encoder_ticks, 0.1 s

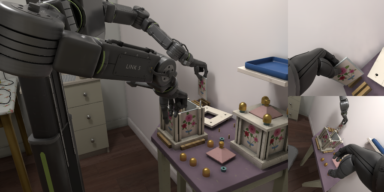R joints 100 81 -124 131 88 -34 -21, 367 -218 220, 0 0 -100, 43 90 0, 33, tips 13 16 105, 20 62 105, 5 62 105, -8 34 56, -17 33 50. L joints 72 62 -106 107 12 -59 102, 543 322 153, 22 8 -97, -91 -34 -23, 1, tips 12 -31 104, 20 -45 105, 5 -45 105, -8 -34 51, -18 -34 46. Torso joints 847. Base. Camera 352 -877 555, -8 92 -37, 100 6 -6
3181,2965,632,3533,3044,1657,1807,33,13,16,105,20,62,105,5,62,105,-8,34,56,-17,33,50,2867,2749,839,3263,2189,1372,3209,1,12,-31,104,20,-45,105,5,-45,105,-8,-34,51,-18,-34,46,847,0,0,2048

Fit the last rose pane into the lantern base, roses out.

3181,2965,632,3533,3044,1657,1807,33,13,16,105,20,62,105,5,61,105,-8,34,56,-17,33,50,2924,2802,821,3376,2210,1419,3110,0,13,-36,103,19,-42,104,5,-44,104,-9,-34,51,-18,-34,46,847,0,0,2048
